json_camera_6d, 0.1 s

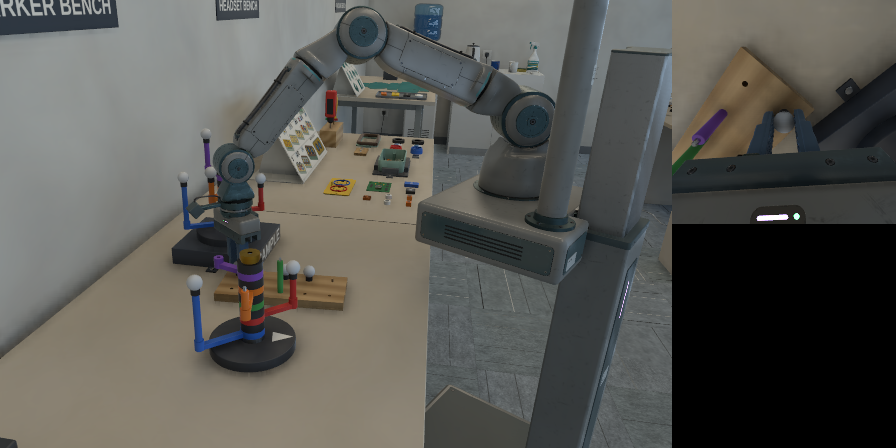R -207 88 1161, -2 93 37, -65 -30 70, 22. Base. Camera 563, 3 -93 -37
{"arm": {"position": [-0.207, 0.088, 1.161], "rotation": [-0.763, 0.226, -0.606, -0.646, -0.298, 0.703], "gripper": 0.022}, "base": [0.000, 0.000, 0.000]}

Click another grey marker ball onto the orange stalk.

{"arm": {"position": [-0.207, 0.085, 1.161], "rotation": [-0.763, 0.226, -0.606, -0.646, -0.298, 0.703], "gripper": 0.000}, "base": [0.000, 0.000, 0.000]}
